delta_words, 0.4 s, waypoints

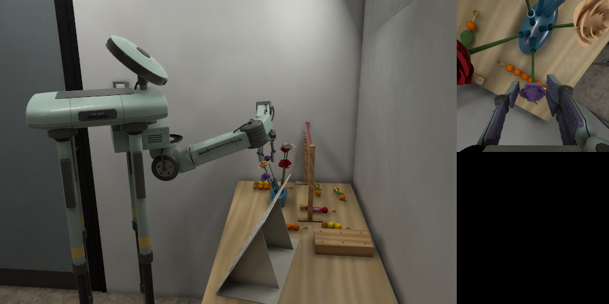R 174 630 1968, 6 99 -9, -92 2 -39, 47. Base. Camera 802, -1 29 96, 100 2 0

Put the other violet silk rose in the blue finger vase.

R right 2 down 4 near 4 close 10 B500500500
